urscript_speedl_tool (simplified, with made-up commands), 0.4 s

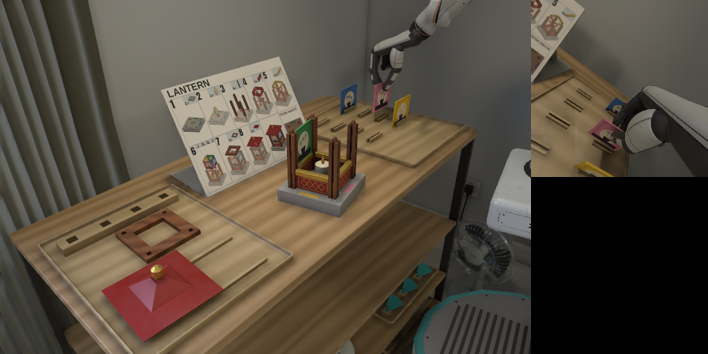R 371 449 1392, -6 100 6, -71 -8 70, 0, tips 21 57 176, 34 77 178, 9 77 178, -14 57 83, -30 58 75. Base. Camera 585, -3 49 87, 100 6 0

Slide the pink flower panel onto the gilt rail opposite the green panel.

speedl(in_tool([0.180, -0.060, -0.105, -0.01, 0.01, -0.07]), a=5)
rq_move(255)
set_thumb([0.000, 0.000, 0.000])
set_index([0.000, 0.000, 0.000])
set_middle([0.000, 0.000, 0.000])
set_ring([-0.002, 0.005, -0.005])
set_little([-0.002, 0.001, -0.005])
set_base([0.000, 0.000, 0.000])
